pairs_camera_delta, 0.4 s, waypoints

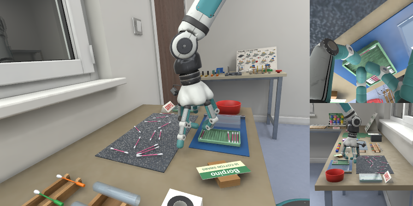R 147 78 499, 28 93 26, 87 -13 -47, 13, tips 0 -15 132, 112 -37 129, 9 11 133, -9 12 133, -112 -36 129. Base. Camera 246, -11 -96 -25

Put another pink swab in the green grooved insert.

position x=-94 y=-12 z=+98 rotation rx=+3.2 ry=+15.4 rz=+13.3 grip=-1 thumb thumb_x=+0 thumb_y=+1 thumb_z=+0 index index_x=+0 index_y=+0 index_z=+0 middle middle_x=+0 middle_y=+0 middle_z=-1 ring ring_x=+0 ring_y=+0 ring_z=+0 little little_x=+0 little_y=+0 little_z=+0 | base forward=+0 left=+0 turn_left=+0.0
